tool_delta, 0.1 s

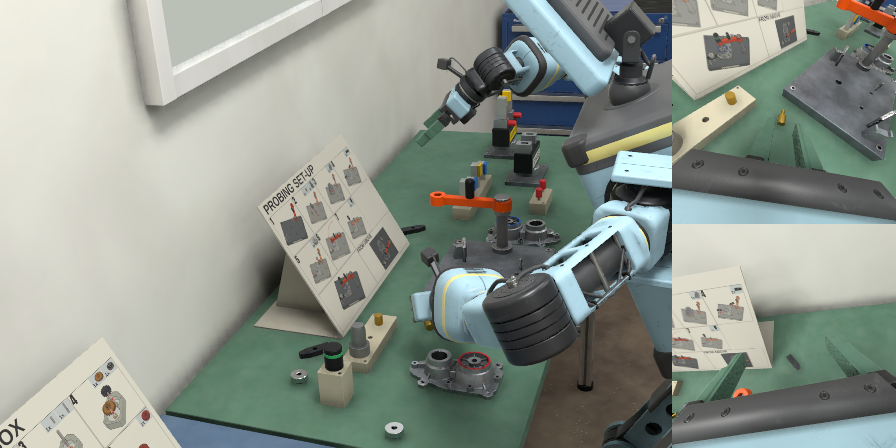R 153 651 1921, -71 68 17, 23 0 97, 110. L 115 833 1435, -12 58 81, 99 1 15, 26. Base. Camera 902, -3 41 91, 100 8 0

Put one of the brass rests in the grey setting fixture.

L495501529502500499500 B500500500
